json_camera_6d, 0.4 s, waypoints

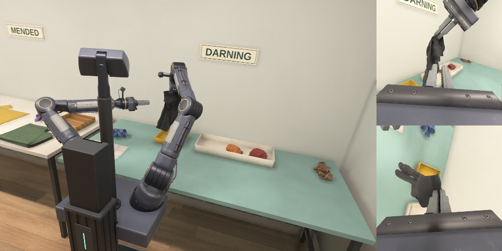R -109 -216 1493, -25 43 87, -6 -90 43, 4. L -251 -141 1452, 92 -9 39, 40 39 -83, 9. Base. Camera 861, 8 -92 -40
{"right": {"position": [-0.109, -0.216, 1.493], "rotation": [-0.967, -0.057, -0.248, -0.056, -0.903, 0.427], "gripper": 0.004}, "left": {"position": [-0.251, -0.141, 1.452], "rotation": [0.079, -0.915, -0.396, 0.396, 0.394, -0.830], "gripper": 0.009}, "base": [0.000, 0.000, 0.000]}

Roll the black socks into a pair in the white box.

{"right": {"position": [-0.136, -0.271, 1.487], "rotation": [-0.935, 0.046, -0.351, -0.163, -0.937, 0.309], "gripper": 0.005}, "left": {"position": [-0.251, -0.141, 1.452], "rotation": [0.079, -0.915, -0.396, 0.395, 0.393, -0.830], "gripper": 0.009}, "base": [0.000, 0.000, 0.000]}
